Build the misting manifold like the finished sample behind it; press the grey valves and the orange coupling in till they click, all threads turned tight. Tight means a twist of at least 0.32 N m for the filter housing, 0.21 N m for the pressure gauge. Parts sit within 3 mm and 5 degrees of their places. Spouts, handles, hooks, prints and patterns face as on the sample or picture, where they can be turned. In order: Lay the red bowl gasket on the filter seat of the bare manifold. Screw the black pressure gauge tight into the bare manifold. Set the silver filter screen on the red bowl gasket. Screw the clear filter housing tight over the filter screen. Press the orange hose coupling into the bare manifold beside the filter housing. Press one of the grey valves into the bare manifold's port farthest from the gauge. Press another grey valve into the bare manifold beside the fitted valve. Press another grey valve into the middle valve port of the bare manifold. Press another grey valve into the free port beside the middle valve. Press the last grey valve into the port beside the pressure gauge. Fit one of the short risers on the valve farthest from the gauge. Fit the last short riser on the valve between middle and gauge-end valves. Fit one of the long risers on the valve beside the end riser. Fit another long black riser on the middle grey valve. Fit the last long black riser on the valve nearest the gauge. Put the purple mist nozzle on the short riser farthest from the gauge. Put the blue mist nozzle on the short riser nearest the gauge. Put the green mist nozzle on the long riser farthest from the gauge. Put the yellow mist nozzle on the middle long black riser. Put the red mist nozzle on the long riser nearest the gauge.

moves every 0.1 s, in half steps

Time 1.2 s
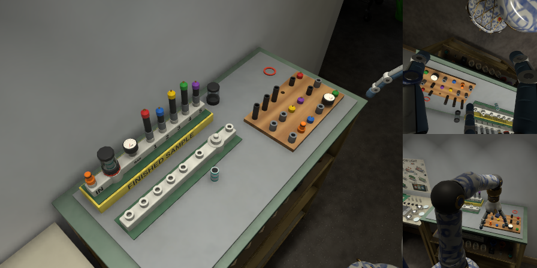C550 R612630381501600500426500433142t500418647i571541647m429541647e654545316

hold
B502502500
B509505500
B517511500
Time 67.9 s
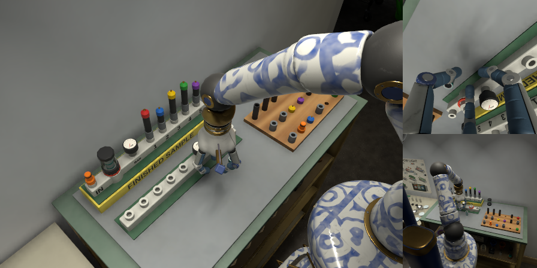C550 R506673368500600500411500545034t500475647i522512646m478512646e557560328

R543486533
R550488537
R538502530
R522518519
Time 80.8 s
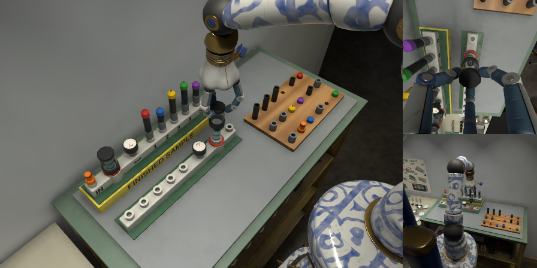C550 R506648392500600500540500408032t500476646i522512646m480512645e569557349

R501516494500498500500
hold
hold
hold
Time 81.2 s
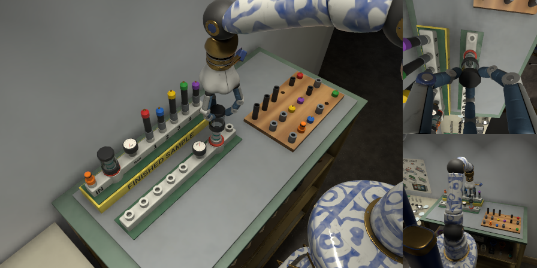C550 R506649392500600500541500409032t500476646i522512646m480512645e569557349

R499502502
R499506502i473482483
R499512502
R502518501
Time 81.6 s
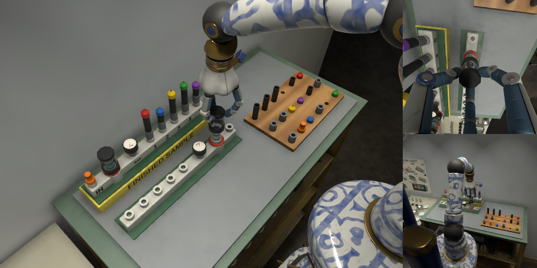C550 R506651392500600500541500409032t500475646i522512646m480512645e568557350

R502524501
R500528500
R500528500
R500526500
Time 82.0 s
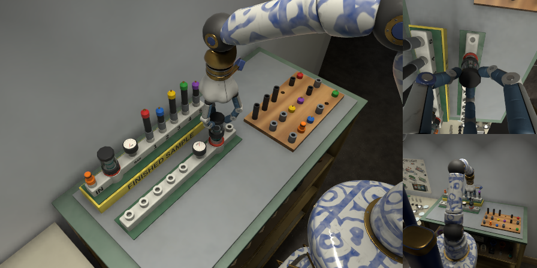C550 R506657392500600500541500409032t500475646i522512646m481512645e567558351

R500520500
R500516500
R500512500
R500510500
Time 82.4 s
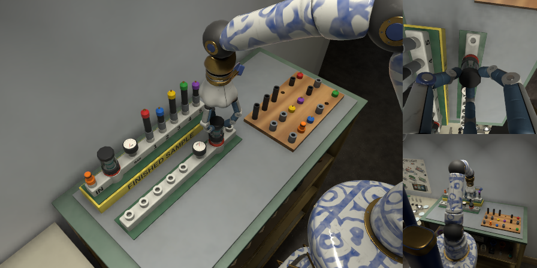C550 R506660392500600500541500409032t500475646i522512646m481512645e565559352

R501510498
R501508498
R500506500e494502494
R500504500
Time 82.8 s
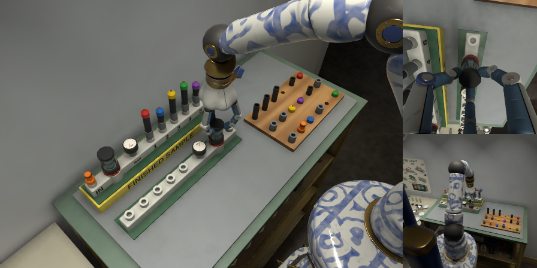C550 R506662392500600500541500409032t500476646i522512646m480512645e565560352

R502502501
hold
hold
R502502501500546500500
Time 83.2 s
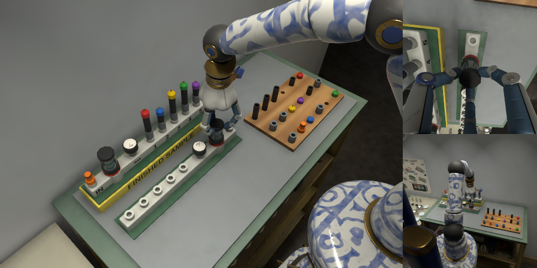C550 R506662392500600501537501407032t500476646i522512646m480512645e564560351

R502502501497592501500
R502502501497608501500
R502502501500608500500
R502502501500608500500
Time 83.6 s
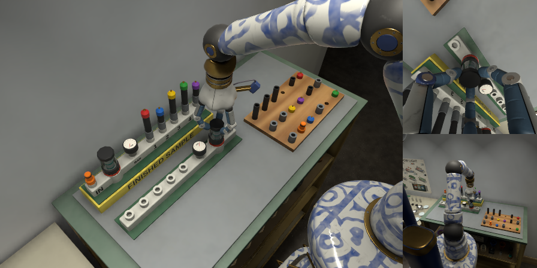C550 R506662392500600500469500405032t500476646i522512646m481512645e562560348

R502502501498610499500e482506479
R502502501497608501500
R501502498499610502500
R501502498500610500500
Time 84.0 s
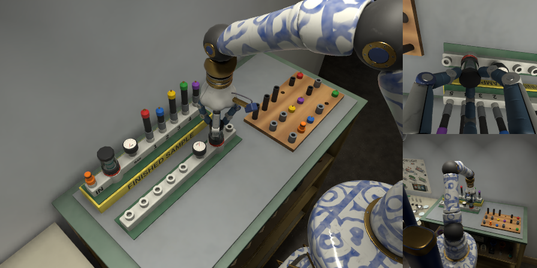C550 R506662392500600500406500467032t500476646i522512646m481512645e559561344

R501502498498608499500e480508478
R501502498497610501500
R501502498499608502500i473481483m524484485
R499502497500608500500
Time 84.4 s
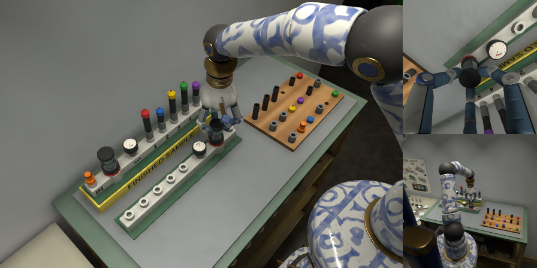C550 R506662392500600500411500546032t500476646i522512646m481512645e556562340

R499502497500610500500e478512474
R498502499499610502500
R498502499499610502500
R498502499500610500500
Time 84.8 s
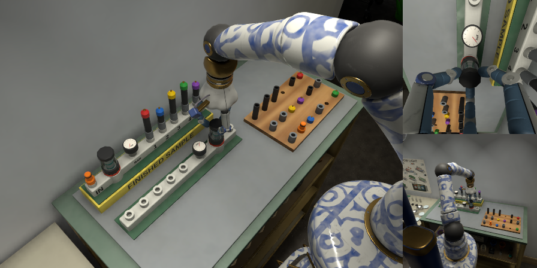C550 R506662392500600500473500596032t500476646i522512646m480512645e552565335

R498502499500610500500e476518473
R498502499499608502500
R498502499499608502500
R498502499500610500500e473522474
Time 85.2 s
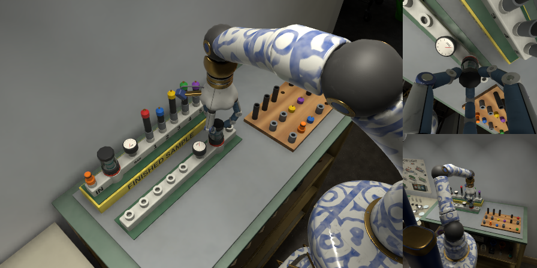C550 R506662392500600500551500586032t500476646i522512646m480512645e547568330

R496502498500610500500
R496502498500610500500
R497502501500602500500
R497502501500564500500
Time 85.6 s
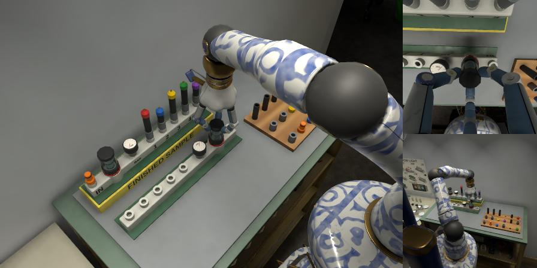C550 R506662392500600500594500533032t500476646i522512646m480512645e542573325

hold
R497502501500504500500
hold
hold
R497500501t501517492i479485488m519487489
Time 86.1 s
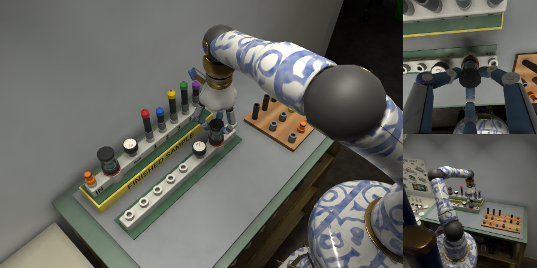C550 R506662392500600500597500523032t500476646i522512646m480512645e542574324

R497498501t500506498i492495497m507495497e497504496
R497496501t500499500i501500500m499500500e497504496
Rt500499500i501500500m499501500
Rt500498500i501500500m499500500
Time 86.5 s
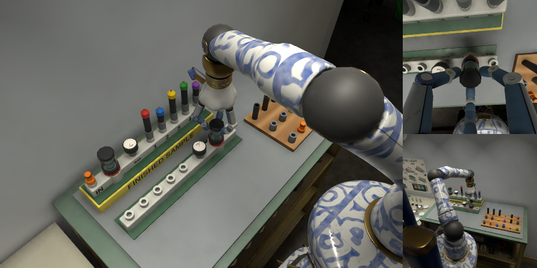C550 R506662392500600500597500523037t500474646i524514647m478514646e541574324

R499500502500492500500t500498500i501500500m499500500
R500500500500456500500t500494500i505502500m495502500
R500500500500416500500i506503499m493503500
R502500501500398500500i504502500m493503500
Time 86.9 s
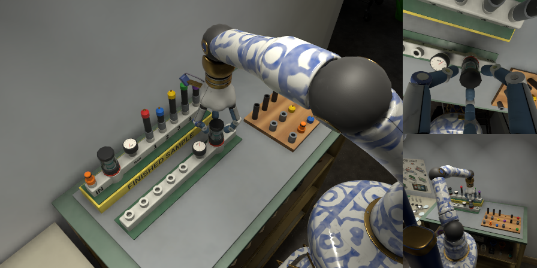C550 R506662392500600500585500553046t500469646i527515647m474515646e543572326

R500500500502392501500t500498500m497502500e521480521
R500500500502394501500m499500500
R500498500500394500500
R502500501500394500500
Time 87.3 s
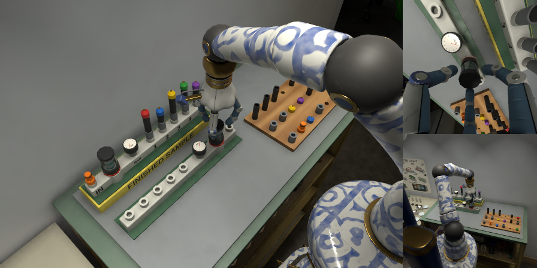C550 R506662392500600500510500599051t500467646i529516647m471517646e548567331

R500500500500394500500
R500500500501392498500e516488520
R500500500501392498500
R500500500500394500500
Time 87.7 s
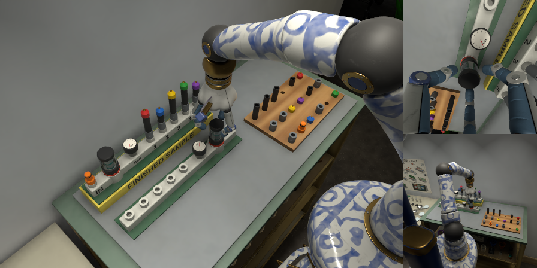C550 R506663392500600500435500576051t500467646i529516647m471517646e552564336

R502498501500396500500
R500498500500394500500e515492518
R500500500500392500500
R500500500500392500500
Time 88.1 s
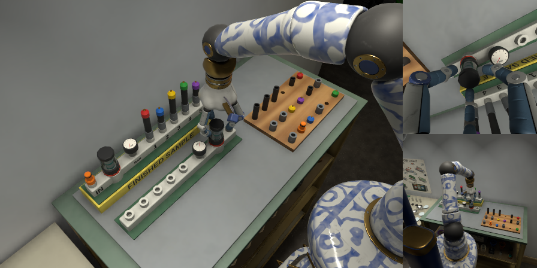C550 R506663392500600500400500505051t500467646i529516647m471517646e556562341

R502498501502394501500
R500500500502396501500
R500500500501394498500
R500500500501394498500e510498515
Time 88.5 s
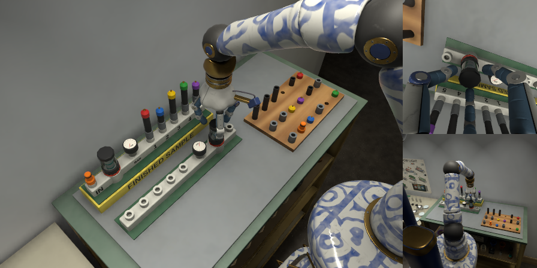C550 R506662392500600500426500432051t500467646i529516647m471517646e560561345

R500500500500394500500
R501500498500392500500
R502498501500400500500
R500498500500438500500
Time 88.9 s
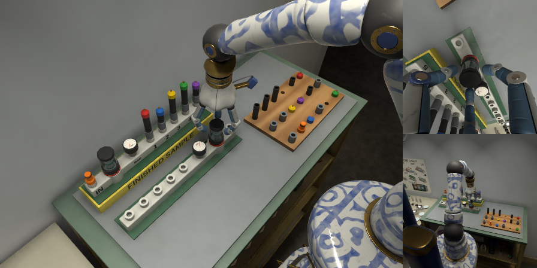C550 R506662392500600500486500401051t500467646i529516647m471517646e563560349

R500500500
hold
hold
Rt500502500i497499500m502499500
Rt500504500i495498500m504498500
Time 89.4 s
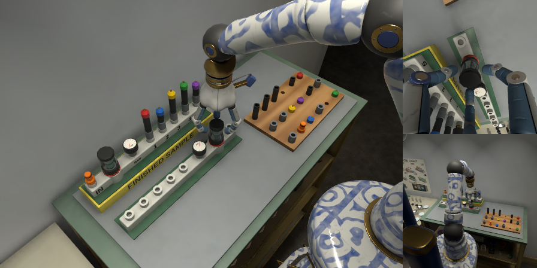C550 R506662392500600500495500400050t500467646i529516647m471516646e563560350

Ri495498500
Rt500504501i495497500m504498501
Rt500504501i496497500m504498501
Rt500504500i495497500m504498500
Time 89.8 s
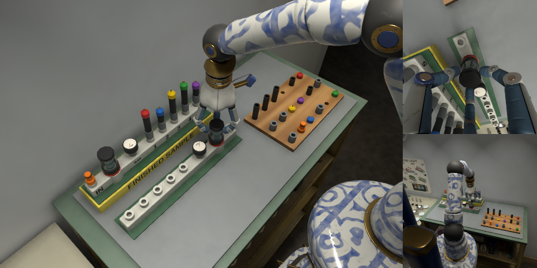C550 R506662392500600500495500400040t500472647i524514647m475514647e563560350

Rt500506500i500500499m505497500
Rt500501500m505497500
Rt500501499i497498499m502499499
Rt500510496i485491494m512493494
Rt500518492i476486489m520488488
